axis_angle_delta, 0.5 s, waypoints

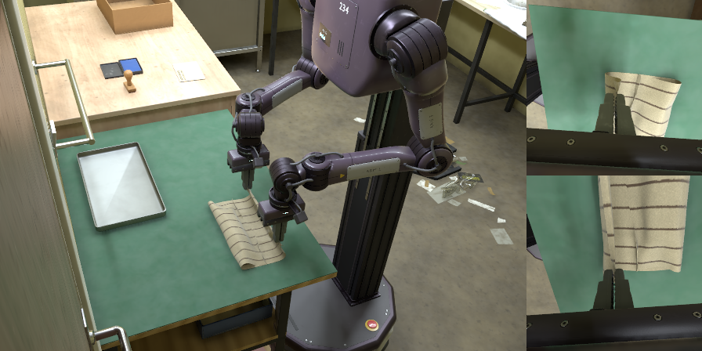R 316 -58 73, 0 0 -100, 100 -2 0, 2. L 320 165 73, 0 0 -100, 100 -2 0, 2. Base. Camera 806 1032 1086, -34 -69 -63, -91 40 5

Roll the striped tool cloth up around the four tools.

right position: 10.5 -0.2 1.5; rotation: -0.84 0.15 -0.52 0.5; gripper: 0.4
left position: 10.4 -0.2 1.3; rotation: 0.56 0.21 0.80 0.4; gripper: 0.4
base: 0.0 0.0 0.0
